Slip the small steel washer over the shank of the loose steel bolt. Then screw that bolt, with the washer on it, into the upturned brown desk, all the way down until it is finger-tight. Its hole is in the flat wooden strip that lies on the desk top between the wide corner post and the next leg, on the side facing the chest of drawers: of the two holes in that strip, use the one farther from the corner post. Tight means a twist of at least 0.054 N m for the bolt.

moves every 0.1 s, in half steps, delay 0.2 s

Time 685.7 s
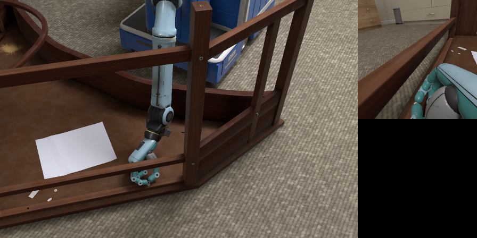C547 R478813460525578443408500461000t520543628i522565630m508552577r489549570l475548562e493675560

R507500499501572502500
R507502499501562502500m500501500r499502499
R504502499500540500500
R502502499502520499500
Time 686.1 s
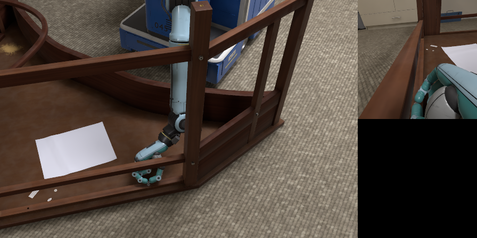C547 R478813460500578438400500500000t520543628i522565630m508553575r489549567l474549561e505676555

hold
hold
hold
Rt502511495i502491495
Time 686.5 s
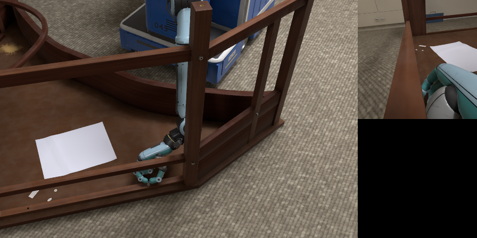C547 R478813460492579439401501513000t520543628i522565630m508554575r488551567l474549561e509679554

R499502498500494500500t501505498i501496498
R496500498498474501500t500499500i499500500
R495500497498450501500i500501500e459476510
R492500496500432500500t500499500i500501500e439476523
R493500498500430500500t500499500i500502500e433484531
